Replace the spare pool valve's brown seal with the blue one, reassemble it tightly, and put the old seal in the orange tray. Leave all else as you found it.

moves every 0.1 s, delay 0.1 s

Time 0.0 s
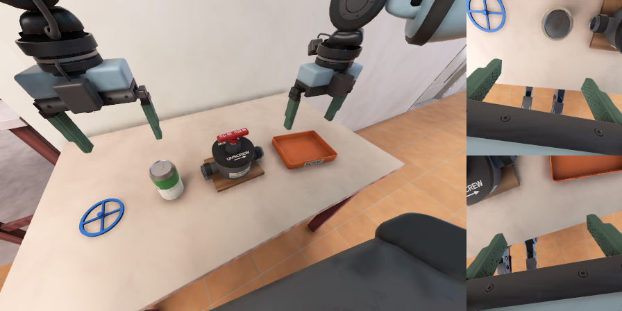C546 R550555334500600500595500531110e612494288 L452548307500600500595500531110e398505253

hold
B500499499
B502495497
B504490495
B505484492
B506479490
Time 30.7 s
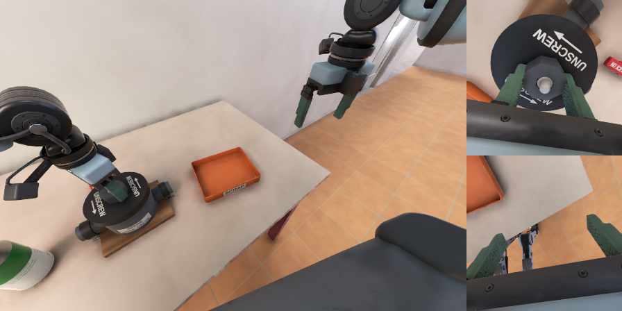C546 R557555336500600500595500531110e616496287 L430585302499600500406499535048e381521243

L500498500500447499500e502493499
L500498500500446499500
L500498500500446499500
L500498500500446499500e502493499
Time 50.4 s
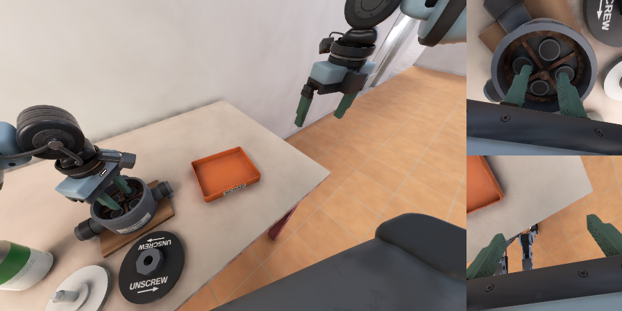C546 R557555336500600500595500531110e616496287 L430594302500600500485500401036e381527244

hold
hold
hold
L500501500500500500464
L499502500
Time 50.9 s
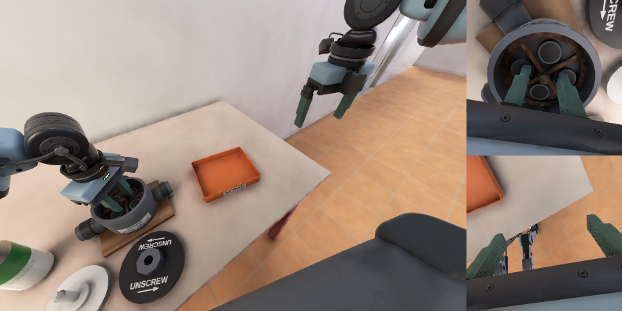C546 R557555336500600500595500531110e616496287 L430596302500600500485500401036e380528244

hold
hold
hold
L500495500
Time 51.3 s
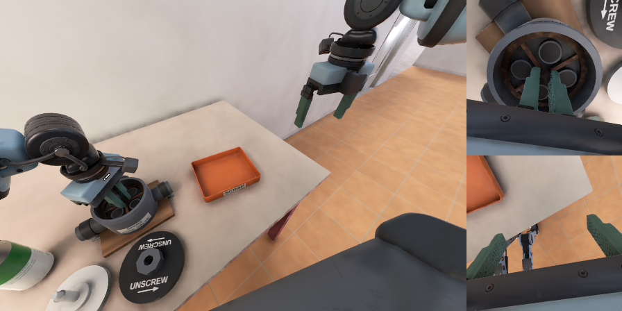C546 R557555336500600500595500531110e616496287 L430596303500600500485500401013e380528244

L500489500
L500482500
L500478500
L500476500
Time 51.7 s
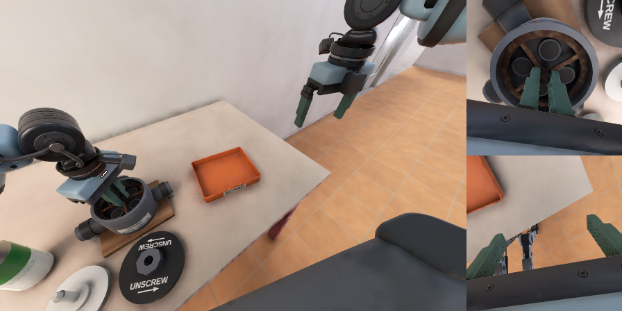C546 R557555336500600500595500531110e617496287 L430593302501600500485500401013e380527243

L500474500500500501500
L501474501
L505478502
L517483509
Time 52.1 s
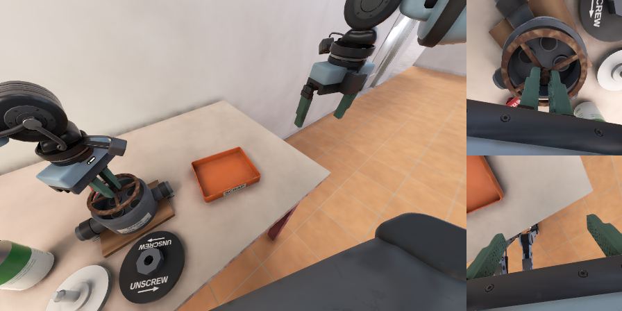C546 R557555336500600500595500531110e616496287 L430582303500600500485500401013e381522243

L531485517
L541490522e530490531
L546496524e535492533
L548500525e538496533
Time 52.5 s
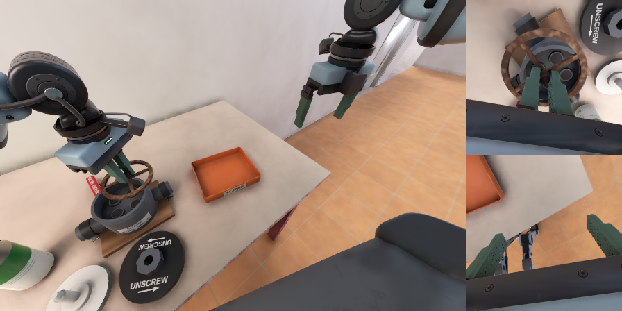C546 R557555336500600500595500531110e616496287 L442575309500600500485500401013e390518252

L548500526501499500500
L547501525
L547504525
L546508525
